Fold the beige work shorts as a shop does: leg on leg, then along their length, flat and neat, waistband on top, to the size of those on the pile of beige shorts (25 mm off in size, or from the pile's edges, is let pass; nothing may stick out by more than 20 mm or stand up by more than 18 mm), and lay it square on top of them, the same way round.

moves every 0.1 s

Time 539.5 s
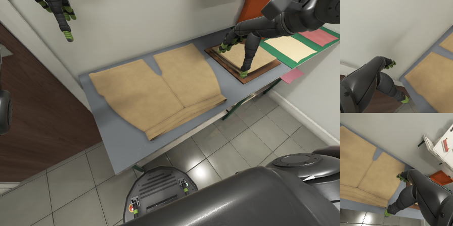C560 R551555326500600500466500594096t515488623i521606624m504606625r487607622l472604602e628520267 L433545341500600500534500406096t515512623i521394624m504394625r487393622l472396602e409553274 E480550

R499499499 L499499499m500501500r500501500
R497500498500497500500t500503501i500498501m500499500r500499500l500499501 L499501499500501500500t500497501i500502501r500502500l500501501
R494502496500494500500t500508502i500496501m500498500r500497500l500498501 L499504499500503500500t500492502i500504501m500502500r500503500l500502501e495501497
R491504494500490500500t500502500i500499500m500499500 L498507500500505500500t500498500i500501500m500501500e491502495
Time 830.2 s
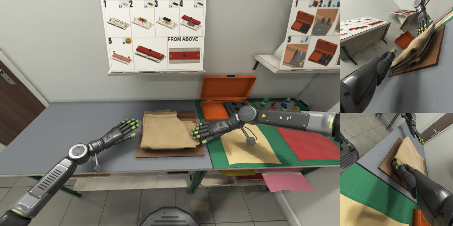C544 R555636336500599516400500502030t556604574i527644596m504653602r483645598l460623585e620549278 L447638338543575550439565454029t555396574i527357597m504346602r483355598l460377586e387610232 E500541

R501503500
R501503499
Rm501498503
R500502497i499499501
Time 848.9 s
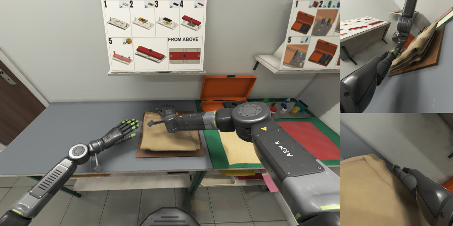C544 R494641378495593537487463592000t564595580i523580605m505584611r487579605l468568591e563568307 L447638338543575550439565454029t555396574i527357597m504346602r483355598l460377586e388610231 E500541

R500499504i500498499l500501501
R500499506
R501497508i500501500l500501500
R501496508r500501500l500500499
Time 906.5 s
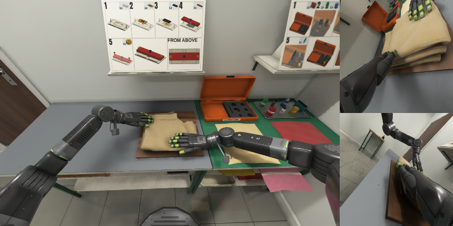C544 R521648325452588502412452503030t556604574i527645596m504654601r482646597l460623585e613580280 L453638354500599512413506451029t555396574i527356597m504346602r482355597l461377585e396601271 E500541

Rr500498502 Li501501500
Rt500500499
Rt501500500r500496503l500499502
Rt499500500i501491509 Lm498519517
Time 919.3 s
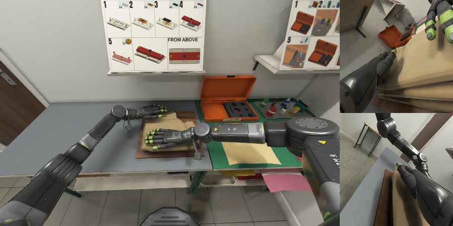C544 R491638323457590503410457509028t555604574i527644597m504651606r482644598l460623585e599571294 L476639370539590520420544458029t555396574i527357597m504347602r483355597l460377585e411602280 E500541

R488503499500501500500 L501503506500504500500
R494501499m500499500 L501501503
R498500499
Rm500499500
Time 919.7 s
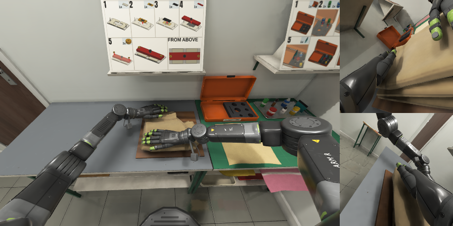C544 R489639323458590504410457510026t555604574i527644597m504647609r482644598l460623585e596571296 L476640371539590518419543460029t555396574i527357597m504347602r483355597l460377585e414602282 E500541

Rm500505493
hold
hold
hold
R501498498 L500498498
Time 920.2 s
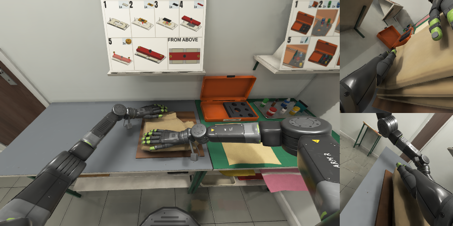C544 R489639323457590504410457510028t555604574i527644597m504650606r482644598l460623585e596571296 L476640371539590518419543460029t555396574i527357597m504347602r483355597l460377585e414602282 E500541

Rm500499500
Rm500503496 L501498498
hold
hold
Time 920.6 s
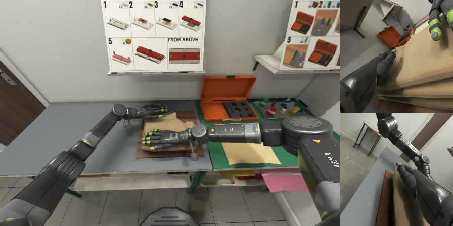C544 R489638323457590504410457510027t555604574i527644597m504649607r482644598l460623585e596571296 L477640371539590518419543460029t555396574i527357597m504347602r483355597l460377585e414602282 E500541

R500500499
R500502499500500501500 L500501499
R500504499 L500503499501501499500
R500506499501500501500 L501505499
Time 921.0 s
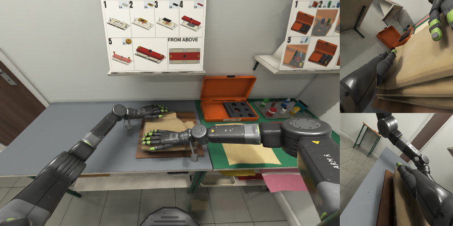C544 R489639323457590504410457510028t555604574i527644597m504650606r482644598l460623585e596573295 L477641371539590519419544461029t555396574i527357597m504347602r483355597l460377585e414602282 E500541

R499506499501500502500 L501505500501500499500
R499507498 L501505500501500499500
R500507498501500502500 L501506500501500499500
R499506499 L501505499501500499500
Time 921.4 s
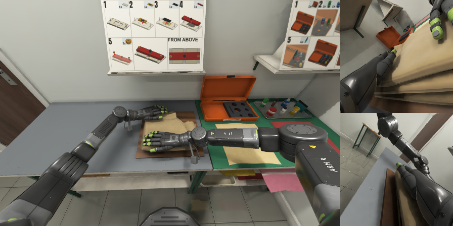C544 R489642322455589505411454509028t555604574i527644597m504650606r482644598l460623585e596577293 L477643371541589520420545461029t555396574i527357597m504347602r483355597l460377585e416603282 E500541

R500505499 L501504499
Rm500499500
R500501499m500504495
Rm500505493
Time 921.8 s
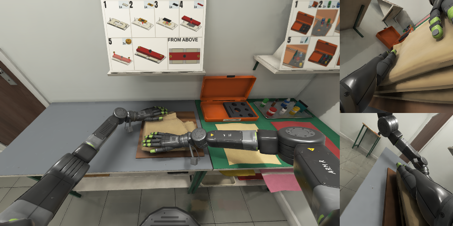C544 R489644322454589505412454509027t555604574i527644597m504649607r482644598l460623585e596579293 L477644371541589520420546462029t555396574i527357597m504347602r483355597l460377585e416604282 E500541

Rm500506491
Rm500502496
Rm500502496
R500501499i500500499m500500499 L500501500
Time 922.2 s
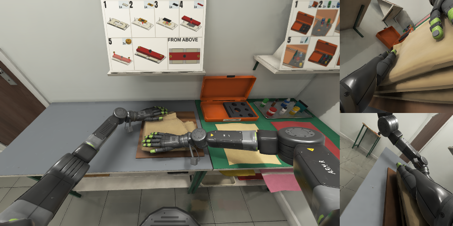C544 R489644322454589505412454509028t555604574i527644597m504651605r482644598l460623585e596580293 L477645371541589520420546462029t555396574i527357597m504347602r483355597l460377585e416604282 E500541

R500504499m500500499 L500504500
R500507499i500500499m500501498 L500506499
R500508499i500500499m500505493 L500507499
R501508499500500500500i500500499m500506491 L501507499
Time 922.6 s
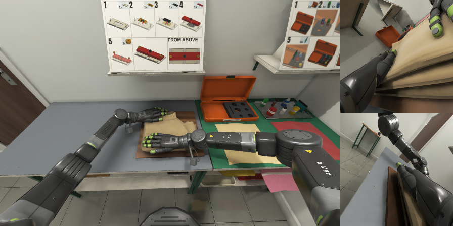C544 R488646323453588505412453509028t555604574i526644597m504652605r482644598l460623585e596582292 L477647372541589520420546461029t555396574i527357597m504347602r483355597l460377585e417605282 E500541

R501508499i500500499m500505491 L501507499
R501509499i501500498m500502494 L500508499
R500509499i501500498m500501497 L500509499t500500501
R501509499i501500497m500499502 L500511499
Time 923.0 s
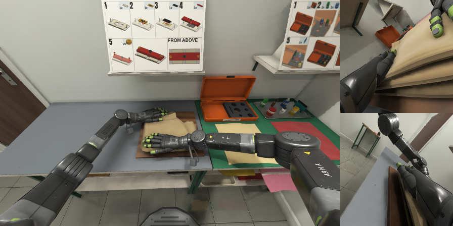C544 R488647323453588505412453509031t555604574i526644596m504655598r482645597l460623585e595583292 L477648373542589520420546461029t556396573i527356596m504347602r483355597l460377585e419605283 E500541

R501510499i502501496m500500502 L500512499
R501511500t501500500i502500496m500498504 L500513499
R501511501m500499502r500500501
Rt500500501i501499501 L500514500t499501502
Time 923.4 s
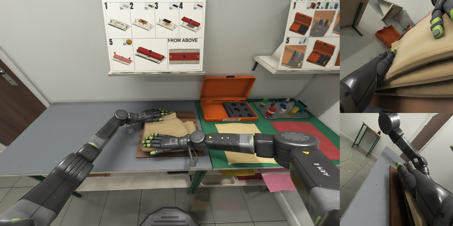C544 R488648324454589506412454509031t557604574i527646591m504654601r482646596l459624584e595584293 L477648373542588520420547461029t556396573i527356596m504347602r483355597l460377585e419605284 E500541

R502511501t500499501i501499501l501499502 Li500501501
R502512501t498500501i501499502m500498502
Rt497501500i500499503r501497503l501498503 L500515499
R501512500t496502500i500498504l501497503 Lt499501502
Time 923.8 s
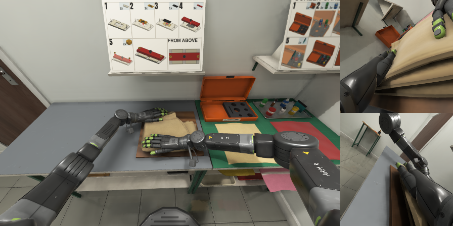C544 R488648324454589506412454509031t556604575i528646592m504654601r482646596l460624584e595584293 L477648373542589520420546461029t556396574i527357597m504347602r483355597l460377585e419605284 E500541

R501512500t499500500i500497504 Lt499501503
Ri500497505l501497503
R502513500
Ri500496506r500497503l501497504
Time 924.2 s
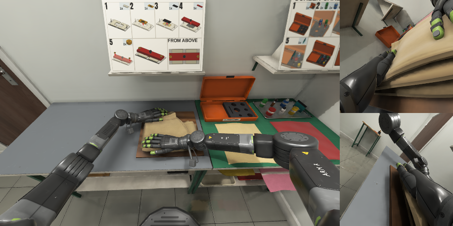C544 R488648324454589507412454509031t555604574i527646593m504654602r482646596l460624584e595584293 L477648373542588520420547461029t556396574i526357597m504347602r483355597l460377585e419605284 E500541

Ri499495507 Lt500502502
Rm500498502r501497504 Li501500501
Rt500501500i499494507l501496504 Lt500501502
Ri500494507r501497504l501496504 L500515499
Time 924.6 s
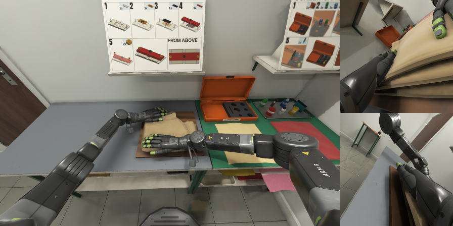C544 R488648324454588507412453509030t556604574i527645595m504653602r482645597l460623585e595584293 L477648373542589520420546461030t556396574i527356597m504347602r483355597l460377585e419605284 E500541

Ri500494507l501496504
R502513500i500494507r501497503 Li500501501
R502510500i500493508m501500501 Lt498501503
R502505500r501497503
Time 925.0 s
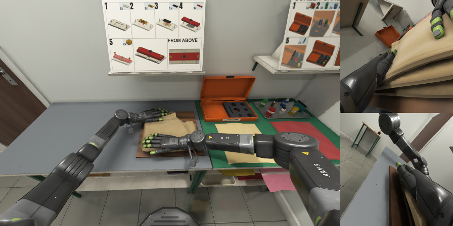C544 R488648324454588506412453509030t556604574i527644596m504653602r482645598l460623585e595584293 L477648373542588520421547461029t556396574i527356597m504347602r483355597l460377585e419605284 E500541

R502499500t499500500l501497504
R502493500 Li500501500
R501487501t499500500i500495505
R501483501m500500499r500500499l501499501
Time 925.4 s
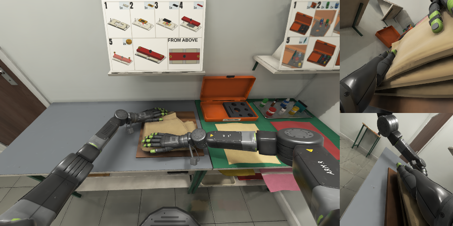C544 R488643323454589505412454509027t555604574i527639602m505653603r483642600l461620589e596581294 L477648373542588520421547461029t556396574i527357597m504347602r483355597l460377585e419605283 E500541

R500482502t501500500i500499500r499502498l500501499
R500483502i500503496l499503497
R502485503499502500500i500505495 L499513499
R505487505499504500500i500505496 L500508499t497501503
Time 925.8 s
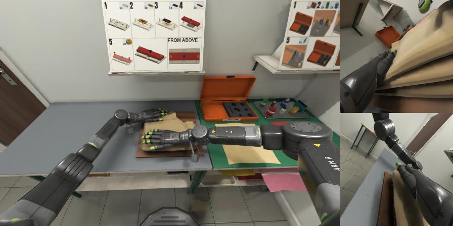C544 R489637323454589505412454511028t556604574i527642598m505653602r482645598l460623586e597574295 L477648372542588520420547461029t556396574i527357597m504347602r483355597l460377585e419605283 E500541

R510488509499506500500m499501500l500500499 L500502499
R515489513499507499500 L500497500i500500501
R520490515499508499500i500501499 L500491499
R523490517499508499500i500500499 L500486499t498500501
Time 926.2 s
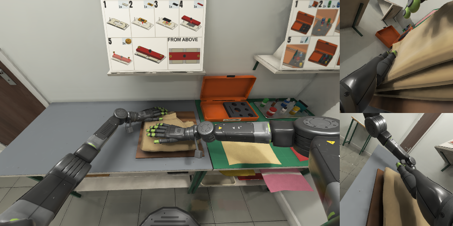C544 R495633328455589509413455520030t556604574i527644597m504654602r482644598l460623585e601569293 L477645371541589520420546461030t554397577i527357597m504347602r483355597l460377585e417605282 E500541

R523492518499508500500 L500483498t499499500
R521495519500508500500i500499500 L500483498t501499498i500500499
R518497520500508499500 L499484497500499500500t502499498
R515499519500508499500 L499486495500497500500
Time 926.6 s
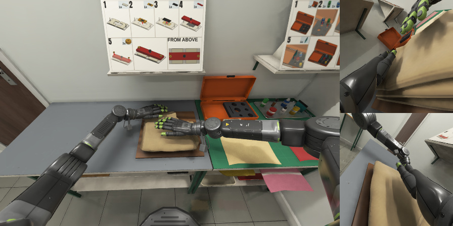C544 R503631337457589513416455530029t556604574i527643597m504654602r482644598l460623585e605566291 L477639371541589520420546461029t555396575i527357597m504347602r483355597l460377585e414603281 E500541

R513500519500508500500 L497487490500496500500t501500499
R513501519500509500500 L495489483500495500500
R512500519500509500500 L494491479500494500500
R511500519501508500500 L495495478500494501500
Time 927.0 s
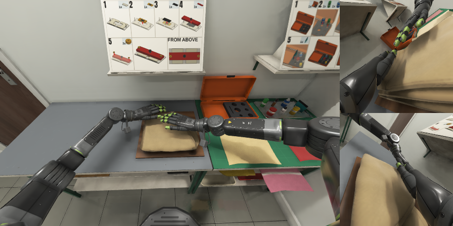C544 R508631345459589518420455540029t556604574i527643597m504654602r482644598l460623585e607566290 L475635365539589524423545455029t555396575i527357596m504347602r483355597l460377585e407604275 E500541

R510502519501508500500 L496498479500494500500e479500482
R509503520500508500500 L497500480500495500500
R508502519500507500500 L498500482501495499500
R507503518500507500500 L499502482501495500500
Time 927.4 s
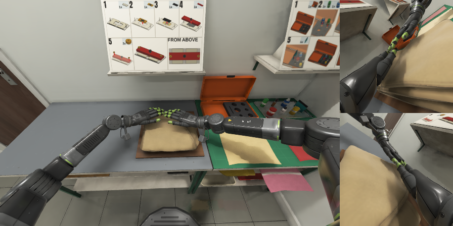C544 R512633353461589522424455548029t556604574i527643597m504654602r482644598l460623585e606567290 L474635358537589527427546449029t556396575i527357596m504347602r483355597l460377585e399604268 E500541

R507504517501507500500 L499503483500495500500
R506504516501506500500 L499504485500495500500
R505504515500505500500 L499505486500496499500
R504503514500505500500 L500505487500497499500
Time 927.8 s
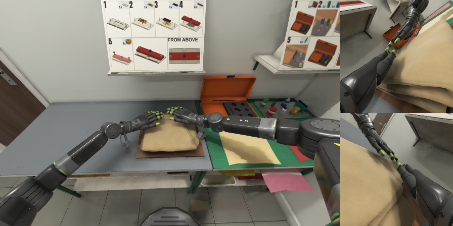C544 R514635360463589525429455554029t556604574i527643597m504654602r482644598l460623585e604569291 L473638352536589529431546445029t556396575i527357596m504347602r483355597l460377585e395605262 E500541

R502502510500504500500 L500503490500498500500
R501501504
L500500498
hold
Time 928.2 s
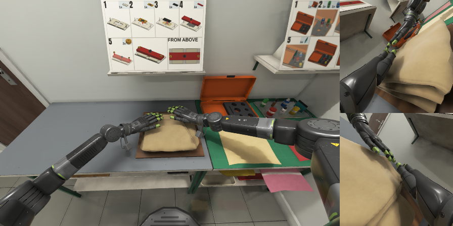C544 R515635362464589526430455556029t556604574i527643597m504654602r482644598l460623585e603569292 L473638350535589530431546444029t556396575i527357596m504347602r483355597l460377585e394606260 E500541

hold
R500501500500499499500 L501500499
R501504500500498499500 L501502499
R500506500501497499500 L501504499500499500500
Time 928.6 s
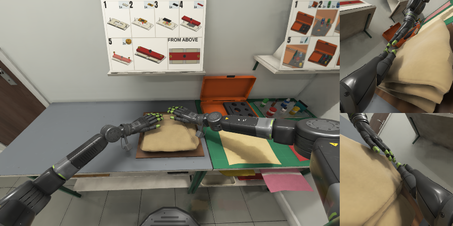C544 R515636362464590526429456554029t556604574i527643597m504654602r482644598l460623585e603569292 L474639350535589530431546444029t556396575i527357596m504347602r483355597l460377585e395606260 E500541

R500508499500497500500 L502506499
R501508499500497499500 L502506499
R501508499500497499500 L502506499500500499500
R501508500501496499500 L502506499
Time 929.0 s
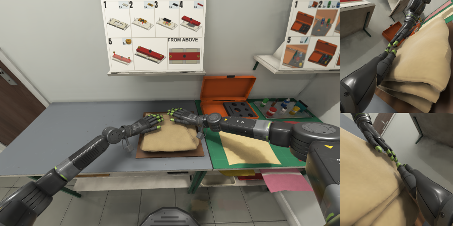C544 R515640362464590524426456551029t556604574i527643597m504654602r482644598l460623585e602573292 L474642350535589530432546443029t556396575i527357596m504347602r483355597l460377585e396607260 E500541

R501508500 L502506499
R501506500500497499500 L502505500
R500505499 L501504499
hold
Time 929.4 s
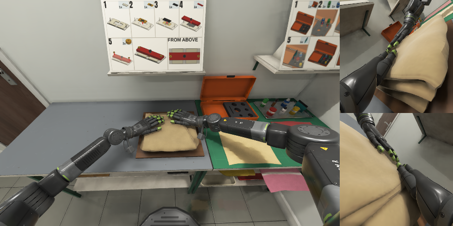C544 R515643362464590523424457548029t556604574i527643597m504654602r482644598l460623585e601575292 L475644350536588530432547443029t556396575i527357596m504347602r483355597l460377585e397608260 E500541

R500501499500499500500 L500500499
hold
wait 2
R500500499 L500500499
R500503499 L500503499
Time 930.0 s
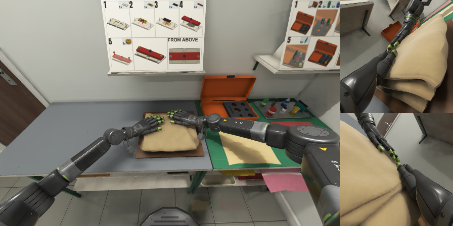C544 R515643362464590523423457548029t556604574i527643597m504654602r482644598l460623585e600576292 L475644350536588530432547443029t556396575i527357596m504347602r483355597l460377585e397608260 E500541

R500505499 L500506499
R500506499 L500507499
R500507499 L501507499
R501508499 L500507499
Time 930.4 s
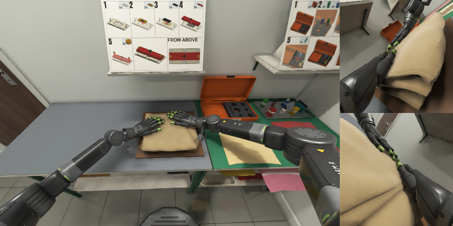C544 R515645363463590523423457548029t556604574i527643597m504654602r482645598l460623585e600578291 L475647350536588530432547443029t555396574i527357596m504347602r483355597l460377585e397609260 E500541

R501509499 L500508499
R500508499 L500509499
R500507499r500500499 L500510499
R500509499t500499501i500500501m501499500 L500511499
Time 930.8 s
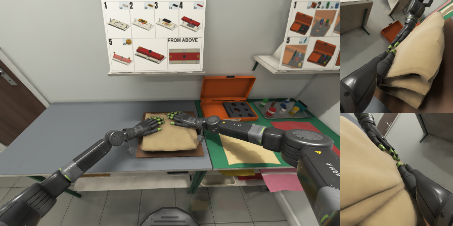C544 R515647363463590523424456548029t555604574i527643596m504654602r482645598l460623585e599580292 L475647351536588530433547443028t555395573i527357596m504347602r483355597l460377585e398610260 E500541

R500511499m501499499 L500511499
R500511499m501499499 L500512499t500501502
R500512499m500499499
R500513499m500499498
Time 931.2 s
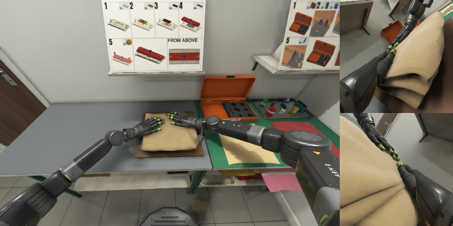C544 R515647364462590523424456548029t554605574i527644596m505654602r482645597l460623585e598581292 L475647351537588530433547443028t555395573i527357596m504347601r483355597l460377585e398610261 E500541

Rt503499502r500500501 L500513500t501502503
R501513498i500498502m500500497
Rt503498502m500500498
Rm500501498
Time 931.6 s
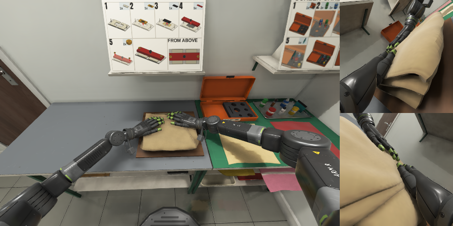C544 R515647364462590522424456548029t555604574i527644596m505654599r482645597l460623585e598581292 L475647352537588530433548443029t556396574i527357596m504347601r483355597l460377585e398610261 E500541

R500514499m500501500
Rm500502500 Lt500502503
Rt502498502m500501501
Ri499498503m500498504r501499501
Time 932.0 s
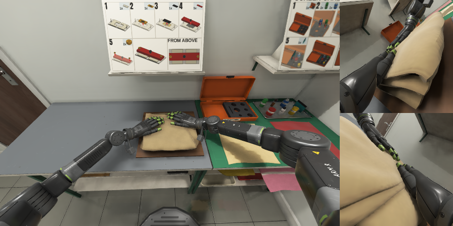C544 R515647364462590522424456548031t556604574i527644596m505656599r482645597l460623585e598581292 L475647352537588530433548443029t555396574i527357596m504347601r483355597l460377585e398610261 E500541

R501513499 Lt501502503
Ri499497503
Ri500498502
Ri500497502
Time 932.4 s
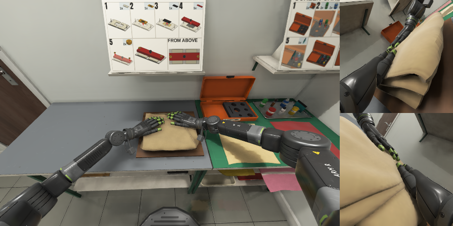C544 R515647364462590522424456548030t556604574i527644596m504654601r483645598l460623585e598581292 L475647352537588530433548443029t556396575i527357596m504347601r483355597l460377585e398610261 E500541

R501513499501500498500m500499501 L499514500
hold
hold
R500508499i500498503m500499501 L499509500
R500502499 L499504500
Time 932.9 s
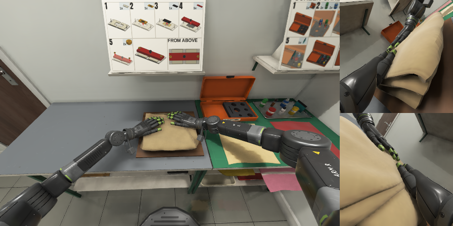C544 R515647364463590522424456548030t556604575i527643596m504654601r483645598l460623585e599581292 L475647351537588530433548443029t556396574i527357596m504347601r483355597l460377585e398610261 E500541

R500496499m500499502 L500499500
R500490499i500498503 L500494500500500501500
R500485499m500499501 L500490500
R500482498t501500500i500500499m500501498 L500486499
